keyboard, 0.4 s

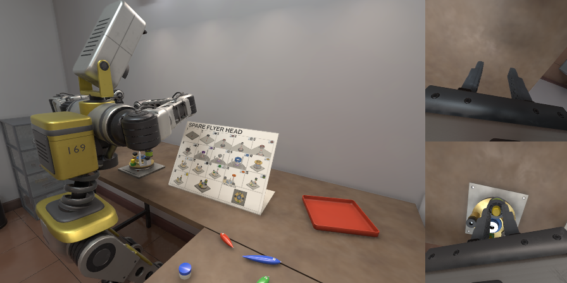R -328 338 1063, 3 99 16, 98 0 -18, 22. L -557 306 1283, 0 100 1, -91 -1 42, 46. Base. Camera 453, 0 28 96, 100 -1 0

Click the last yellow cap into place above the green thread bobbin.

R> d48 r40 w9 z16
